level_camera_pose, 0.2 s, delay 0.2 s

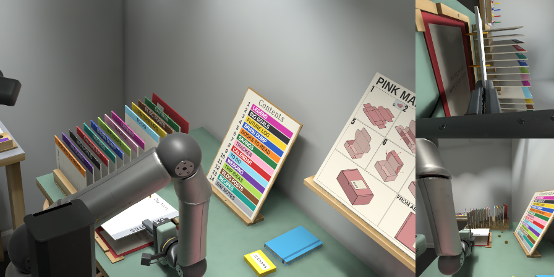R -92 1218 1421, -56 14 82, -8 -99 12, 2. Camera 1282, 3 54 84, 100 -6 0
R477805605444514582492401512002

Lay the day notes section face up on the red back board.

R477805605444514582493401512042
